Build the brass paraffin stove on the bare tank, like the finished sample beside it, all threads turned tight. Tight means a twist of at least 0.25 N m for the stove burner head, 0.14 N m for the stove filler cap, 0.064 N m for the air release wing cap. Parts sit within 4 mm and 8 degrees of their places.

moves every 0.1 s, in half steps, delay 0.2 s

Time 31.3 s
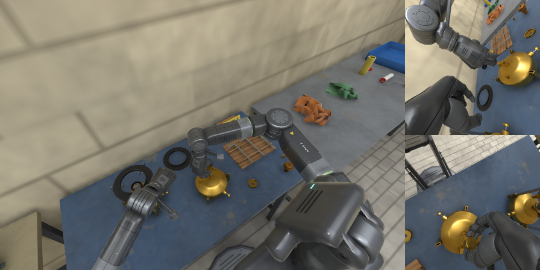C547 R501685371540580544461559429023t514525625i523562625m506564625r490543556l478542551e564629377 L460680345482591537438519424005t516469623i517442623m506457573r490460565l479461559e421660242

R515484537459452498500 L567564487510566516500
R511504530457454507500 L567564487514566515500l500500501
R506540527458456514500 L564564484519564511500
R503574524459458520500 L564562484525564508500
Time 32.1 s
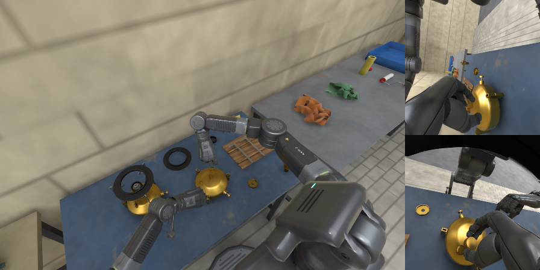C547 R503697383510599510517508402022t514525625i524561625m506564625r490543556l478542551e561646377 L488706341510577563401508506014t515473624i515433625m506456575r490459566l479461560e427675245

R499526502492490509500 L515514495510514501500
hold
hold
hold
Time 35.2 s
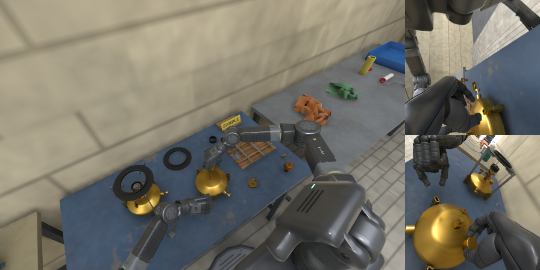C547 R502710384501600500402501479022t514526624i524561625m507564625r490543556l478542551e601651383 L494711340521570568403506524014t515473624i515433625m506456575r490459566l479461560e429678246

R501500498502574501500
R500500500500576500500
R500500500500580500500
R500500500501582498500
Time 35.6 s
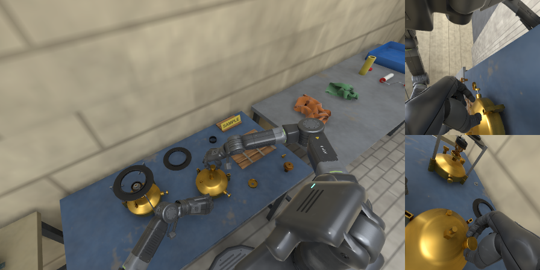C547 R502710384500600500405500531022t514526624i524561625m507564625r490543556l478542551e603648383 L494711340521570568403506524014t515473624i515433625m506456575r490459566l479461560e429678246

R500500500501582498500
R500500500501582498500
R500500500500582500500e430518495
R500500500501576498500
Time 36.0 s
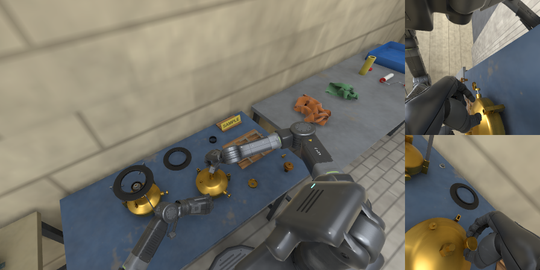C547 R502710385500600500437500578022t514526624i524561625m507564625r490543556l478542551e597652383 L494711340521570568403506524014t515473624i515433625m506456575r490459566l479461560e429678246

R501500498500562497500
R500500497500540497500
hold
hold
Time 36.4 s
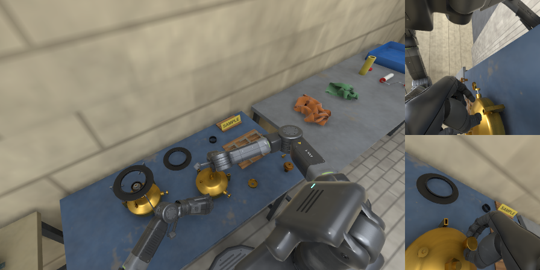C547 R502710385500600500483500599022t514526624i524560624m507564625r490543556l478542551e583656382 L494711340521570568403506524014t515473624i515433625m506456575r490459566l479461560e429678246

R503500497498502499500t503511498
R507496498t502505499i499498499m500496498
R510494498t499500500i499500500m500500501
Rt499499500i500501500m500501500
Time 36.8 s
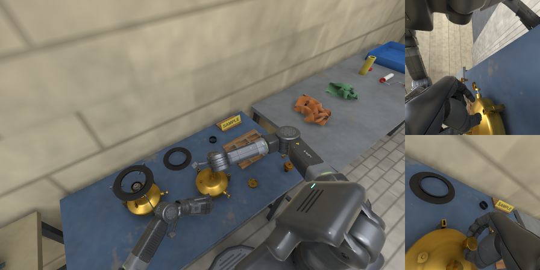C547 R502710385500600500486500599022t514526624i524561625m507564625r490543556l478542551e582657381 L494711340521570568403506524014t515473624i515433625m506456575r490459566l479461560e429678246

R506494500500496500500t499499500i500501500m500502500
R503494500500474500500t500498500i500502500m500502500e522486506
R502496501500450500500t500497500i500503500m500503500
R503500500500424500500t500496500i500508500m500505500r500498503l500500502
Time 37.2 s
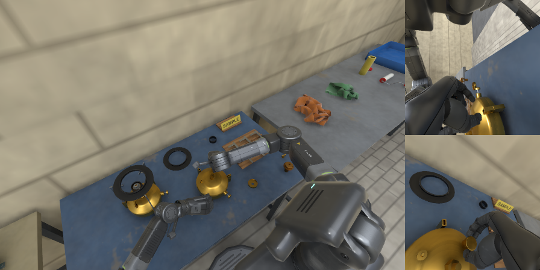C547 R503709385500600500483500599026t514524625i524563625m507567626r490543556l478542551e584656382 L494711340521570568403506524014t515473624i515433625m506456575r490459566l479461560e429678246

R503500500500406500500t501497500r500498506l501498505e578478505
R501498498500396500500t501500500r500498506l501497506
R500498500500396503500r500500503l500499503e558468500
R500500500499408502500r500500502l500500502
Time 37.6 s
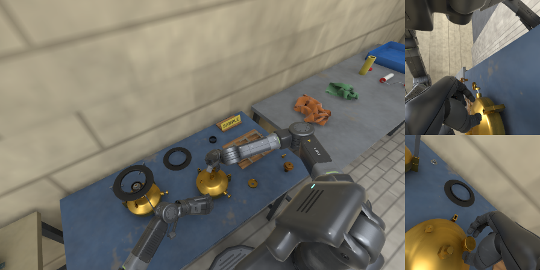C547 R503709385501600500426501567036t514520625i524571625m507572626r490540561l478540555e599651383 L494711340521570568403506524014t515473624i515433625m506456575r490459566l479461560e429678246

R502498501499418502500r500500502l500500502e520470502
R500498500499424502500r500499503
R499498502500428503500r500500502
R499498502500428503500r500500502l501500501
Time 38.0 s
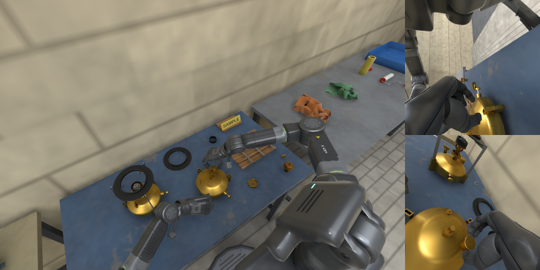C547 R504709385501600500402501518036t515521624i524571625m507572626r490540563l478540558e604646383 L494711340521570568403506524014t515473624i515433625m506456575r490459566l479461560e429678246

R500500500500424500500e476542497
R501500498500412500500e456554496
R500500497500402500500l500499501
R500500497500396500500
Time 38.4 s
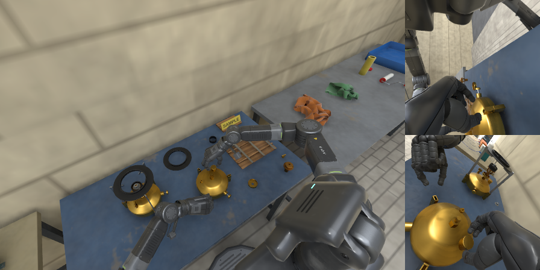C547 R503709385500600500406500466036t515521624i524571625m507572626r490540566l479540559e601649383 L494711340521570568403506524014t515473624i515433625m506456575r490459566l479461560e429678246

R500502497500400500500t500505500i500497501m500495500
R500502497500414500500t500506500m500494500
R500500497500436500500i500496500m500494500
R501498498502466501500t500505500i499494500m500495500
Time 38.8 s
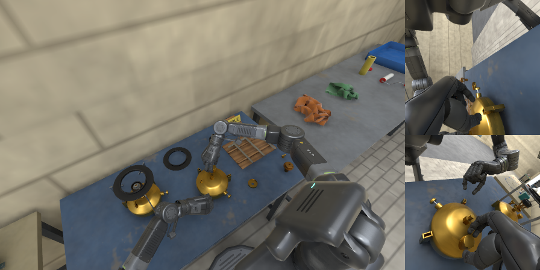C547 R503710385500600500456499410029t515525625i524569626m507568626r490540566l479539560e581656381 L494711340521570568403506524014t515473624i515433625m506456575r490459566l479461560e429678246

Rt500503499i499497499m500499499
R503500500501498498500t501507498i499496499m500498498r500500498l500501498
R500500500501506498500t501510497i499495498m499497498r500500497l501500497
R500500500500524500500t501509498l501501497e524496505
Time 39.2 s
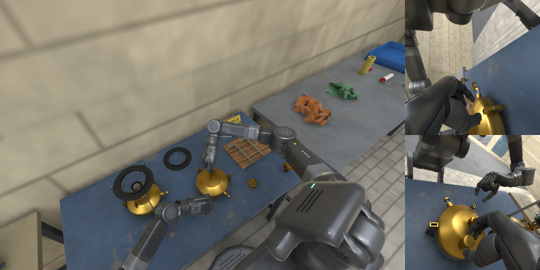C547 R503710385499600500471500404025t515527624i524567625m507565625r490540566l478539559e577656381 L494711340521570568403506524014t515473624i515433625m506456575r490459566l479461560e429678246

R503500500500546500500i500494499r500500497l501501497
R503498500500566500500m500498500r500500497
R501498498500578500500l500500498
R501498498500584500500t502510498r500500497l500500498e580492506
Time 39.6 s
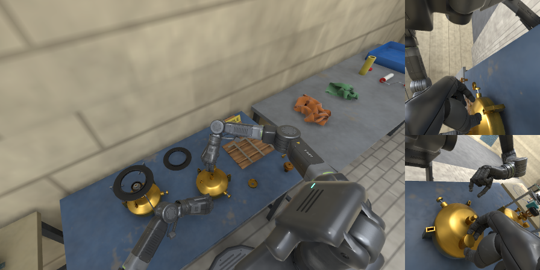C547 R503710385500600500450500413023t514528624i524566625m506563624r490540562l479540556e581655382 L494711340521570568403506524014t515473624i515433625m506456575r490459566l479461560e429678246

R501500498502584501500i498494498m500498499l500500498
R501500498502584501500t503508499i499496499m500499500r500501497l500501498
R500498497499584502500l500501498
R500498497499582502500
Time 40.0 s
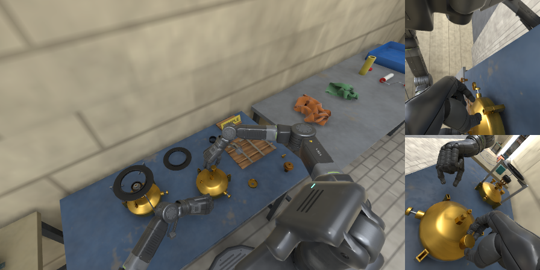C547 R503710385500600501410501456022t513527624i524566625m506563624r490540559l479540553e597654383 L494711340521570568403506524014t515473624i515433625m506456575r490459566l479461560e429679246

R500500497499578502500t504509498i499496499r500501499l500501499
R500500497500576500500t504510497
R498500499500578500500t504511497i499494498m500498499r500501499
R498500499500580500500r499501499l500500499
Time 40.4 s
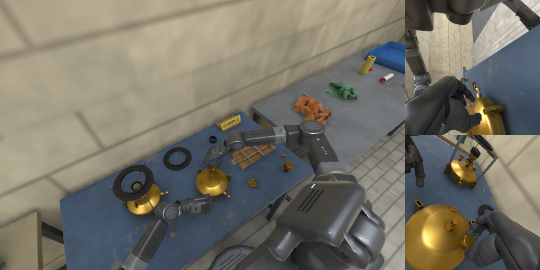C547 R504710385500600500402500518022t513527624i524566625m506563625r490541557l478542552e605650383 L494711340521570568403506524014t515473624i515433625m506456575r490459566l479461560e429678246

R498498499500584500500
R498498499500586500500r500501499
R497498500501586498500
R499500502501586498500
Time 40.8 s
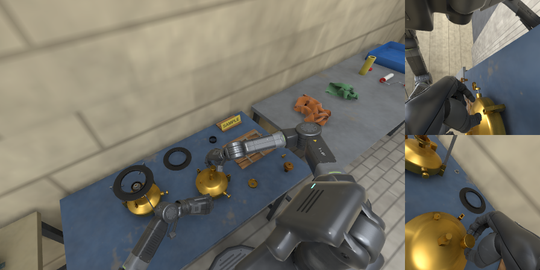C547 R504710385500600500422500563022t513528624i524566625m506563625r490542556l478542551e602653383 L494711340521570568403506524014t515473624i515433625m506456575r490459566l479461560e429678246

R499498502501586498500
R500498500501588498500e419516490
R500498500500586497500
R502498501500576497500e428510485
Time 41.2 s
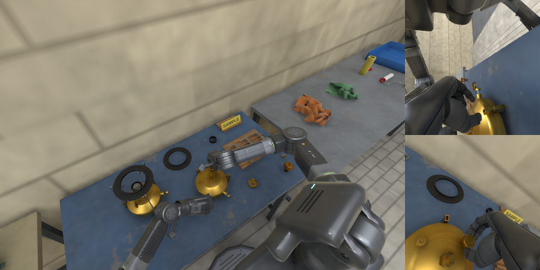C547 R503710385499600500472500596022t514528624i524566625m506563625r490543556l478542551e590658382 L494711340521570568403506524014t515473624i515433625m506456575r490459566l479461560e429678246

R502500501500562497500e441496488
R502498501500538497500t505511497
R503498500500518497500
hold
